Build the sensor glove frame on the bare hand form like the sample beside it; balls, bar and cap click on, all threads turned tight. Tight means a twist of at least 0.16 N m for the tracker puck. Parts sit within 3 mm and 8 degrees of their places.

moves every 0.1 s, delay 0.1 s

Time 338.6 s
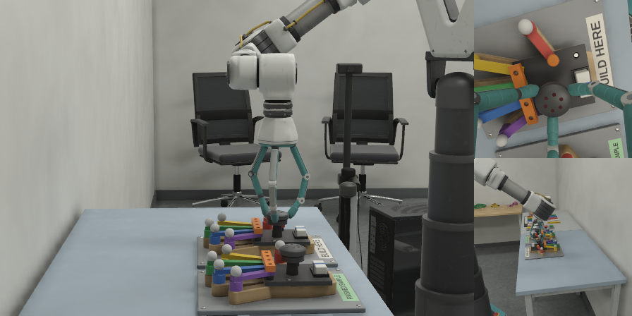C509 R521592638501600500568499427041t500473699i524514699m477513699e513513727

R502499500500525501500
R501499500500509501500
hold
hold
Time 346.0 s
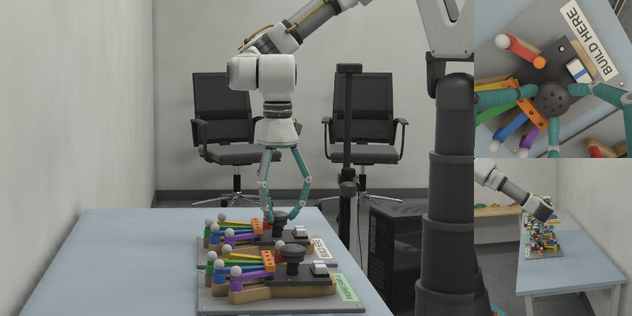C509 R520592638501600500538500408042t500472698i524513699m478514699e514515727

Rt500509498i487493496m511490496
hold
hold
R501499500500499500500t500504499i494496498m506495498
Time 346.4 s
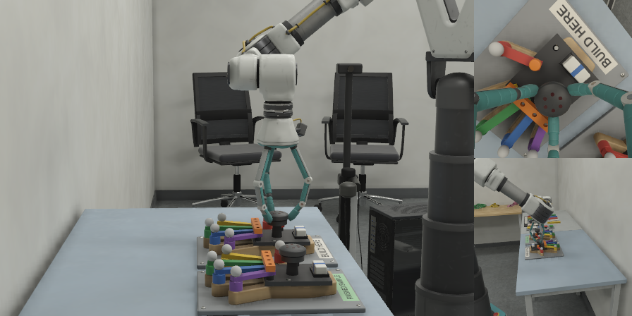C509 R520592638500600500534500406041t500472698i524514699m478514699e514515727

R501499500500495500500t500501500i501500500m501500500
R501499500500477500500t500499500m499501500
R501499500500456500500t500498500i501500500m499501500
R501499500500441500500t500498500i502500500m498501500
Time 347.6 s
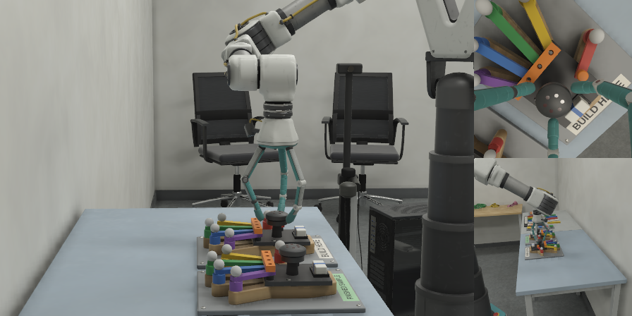C509 R520592638500600500594500534054t500466699i529517699m471517699e508506725

R501498500500433500500
R501499501500432500500
R501499500500432500500
R502499500500432500500
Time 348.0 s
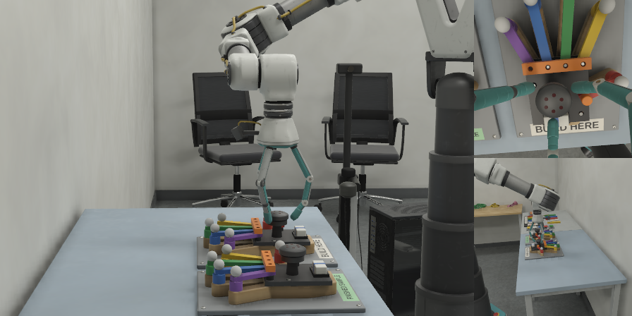C509 R520592638500600500534500594055t500466700i529517699m471517699e505501723

R502498500500433500500
R501499500500433500500
R501499500500433500500
R501499500500433500500
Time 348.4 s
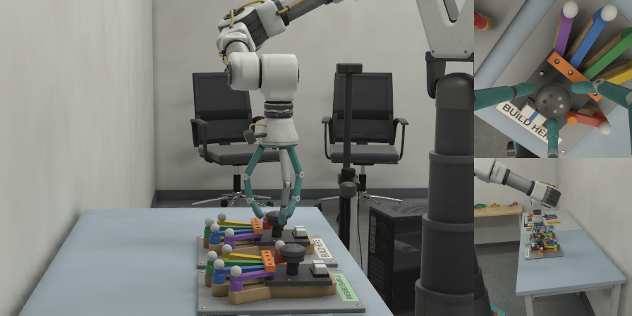C509 R521592638500600500458500591055t500466700i529517699m471517699e503497722

R502498500500433500500
R502499501500432499500
R501498500500432500500
R501499500500432500500
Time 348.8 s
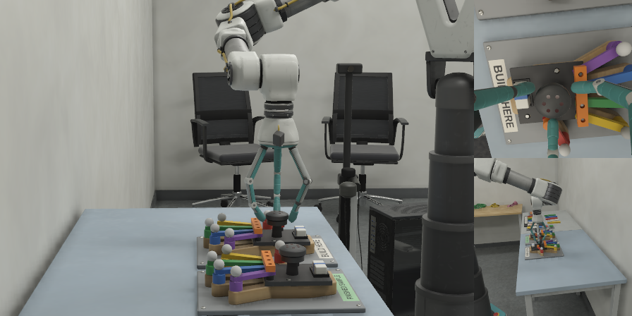C509 R521592638500600500410500544055t500466700i529517699m471517699e502494721

R501498500500433500500
R502499500500433500500
R501499500500435500500t500503500i498499500m502499500
R501499501500446500500t500505500i496498500m504498500
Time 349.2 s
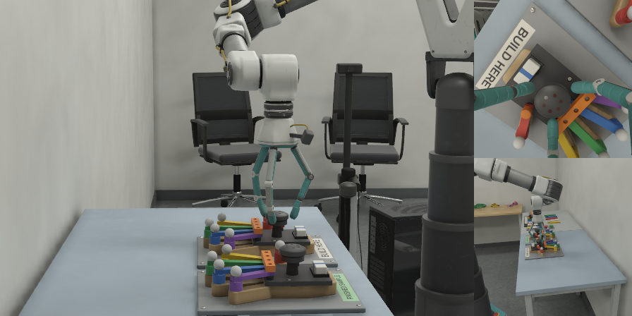C509 R520592638500600500409500459055t500466700i529517699m471517699e500490720

R501499500500461500500t500505500
R501499500500478500500t500504500i496498500m504498500
R501499500500491500500t500501500i500500501m500499500
R501500500500505500500t500505499i496498499m505497499
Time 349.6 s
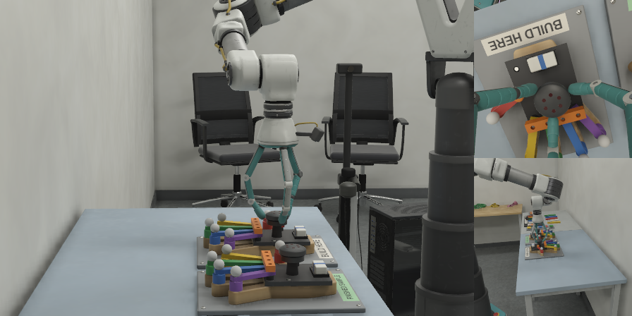C509 R521592638500600500433500425046t500471700i525515699m475515699e500489719

R501500500500517500500t500509497i491495497m510494497
R501500500500535500500t500512497i487493496m514492496
R501500500500551500500m512492497
R501499500500562500500
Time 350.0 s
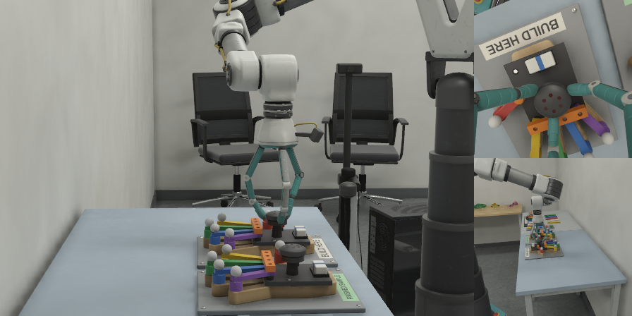C509 R521593638500600500423500436042t500472699i524513698m477514699e500490720

R501499500500566500500
R502499500500567500500e503507503
R501499500500568500500
R502500500500568500500m511491496
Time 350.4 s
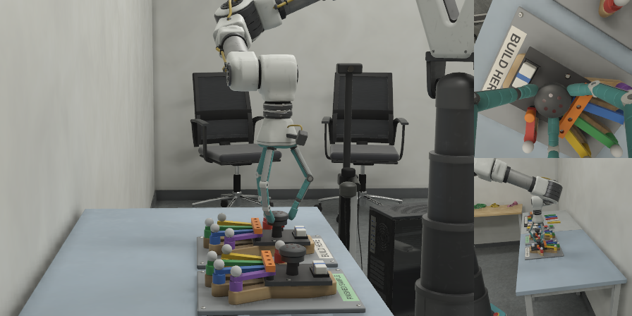C509 R520592638500600500400500504042t500472699i524513698m477514699e501493721

R501500500500568500500
R501499500500567500500
R501499500500567501500
R502499500500568501500
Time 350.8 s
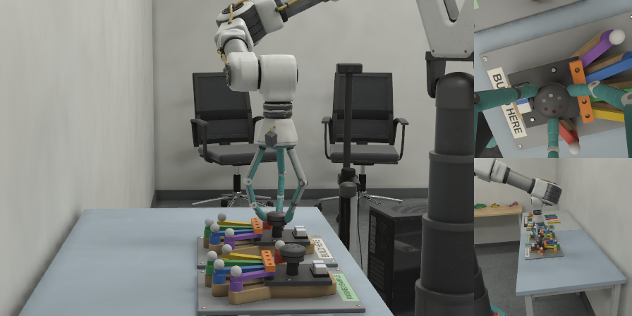C509 R520593638500600500439501579042t500472699i523514698m476514699e503496722

R502499500500568500500
R501499500500568500500
R501499500500568500500
R501499500501568500500
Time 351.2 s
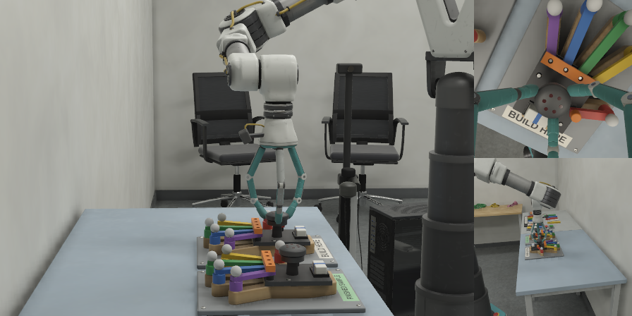C509 R520593638500600500513500599042t500472699i523514698m476514699e505500724

R501499500500568500500
R501499500500567500500
R501499500500567501500m512490496
R501499500500567501500
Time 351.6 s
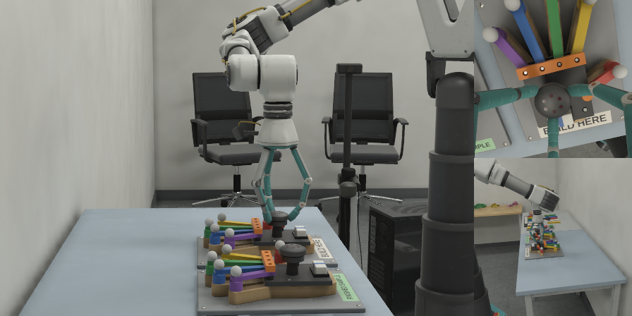C509 R521593638500600500579500561042t500473699i523514698m476514699e507504725

R501499500500568500500
R501499500500568500500
R501499500500568500500
R501499499500568500500
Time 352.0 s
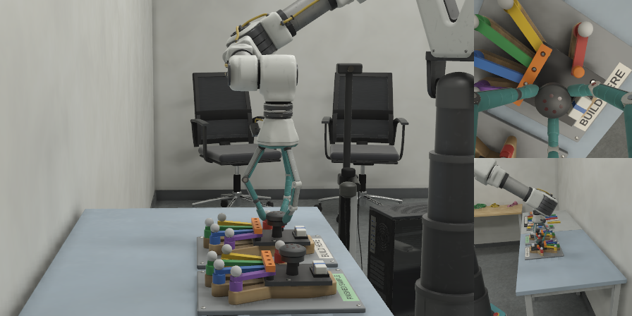C509 R521593638500600500599500488042t500473699i523514698m476514699e510509726

R501499500500568500500
R501499500500568500500
R501499500500564500500
R501499500500546500500
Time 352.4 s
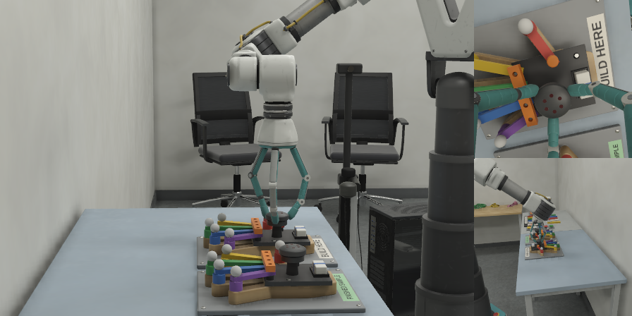C509 R521593638501600500562499421042t500473699i523514699m476514699e514514727

Rm511489496
hold
hold
hold
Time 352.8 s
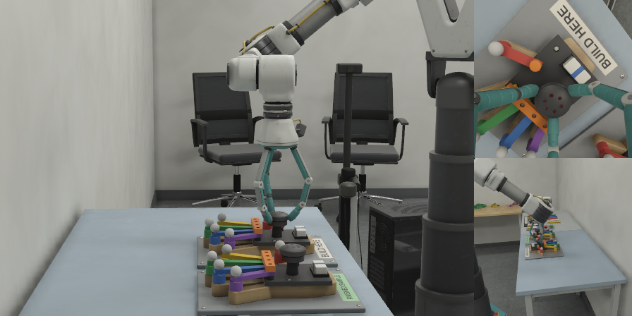C509 R521593638501600500535499406042t500473699i523514699m476514699e515516727

Rt500507498i491495498m508492497
R501498500500495501500t500502499i497498499m503497499
R501498500500477501500t500499500i501500500m499500500
R501498500500456501500t500499500i501500500m499501500
R501498500500441500500t500498500i502500500m499501500
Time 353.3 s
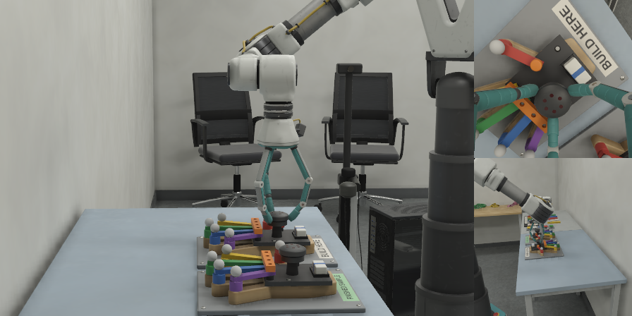C509 R521592638500600500547500412045t500471699i525515699m475514699e513514727

R501499500501435500500t500498500i502501500m498502500
R502499500501433500500t500497500i503501500
R501499500500433500500t500497500m498501500
R502499501500433500500m498501500
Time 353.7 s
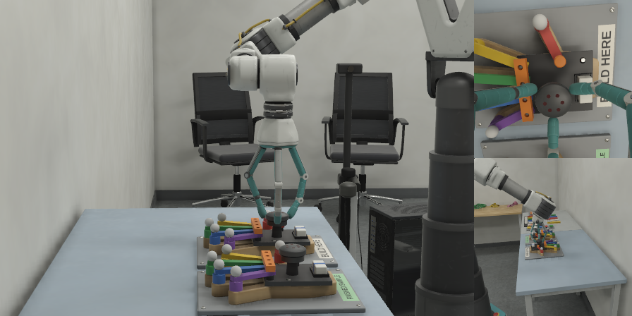C509 R520592638500600500591500458049t500469699i527516699m473516699e511510726

R501499501500433500500
R502499500500432500500t500499501i501501501m498501501
R501499500500432500500
R501499500500432500500
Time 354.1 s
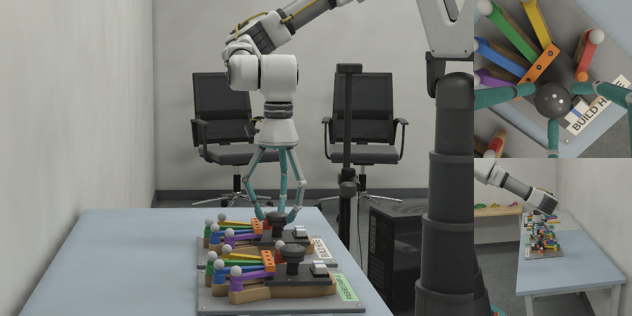C509 R521593638500600500590500543055t500466699i529517699m471517699e507505725

R501499500500433500500
R502498500500433500500
R501498500500433500500
R502499500500433500500
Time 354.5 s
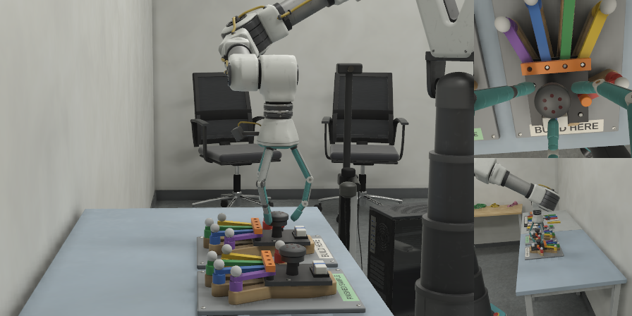C509 R520593638500600500543500590055t500466700i529517700m470517700e505501724

R501499500500433500500
R502499500500432500500
R501498500500432500500
R502499500500432500500
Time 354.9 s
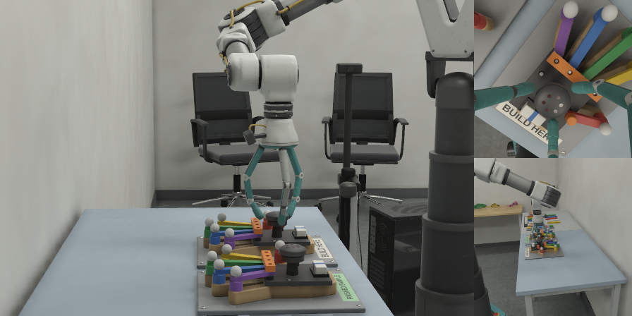C509 R520593638500600500467500594055t500466700i529517700m470517700e504498723

R501499500500433500500
R502499501500433500500
R501498500500433500500
R501498500500433500500
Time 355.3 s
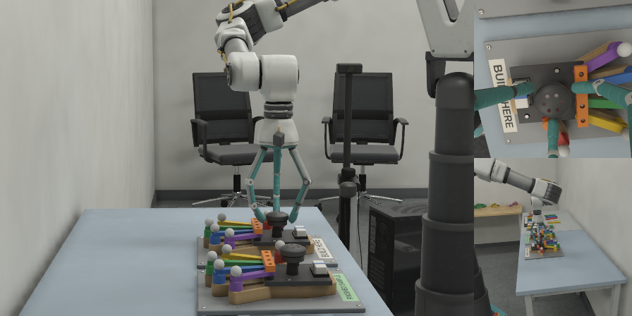C509 R520593638500600500406500535055t500466700i529517700m470517700e502493721

R501499500500433500500
R501499500500432500500
R501499500500435500500t500503500i497498500m503498500
R502498501500446500500t500506500i495497500m505497500
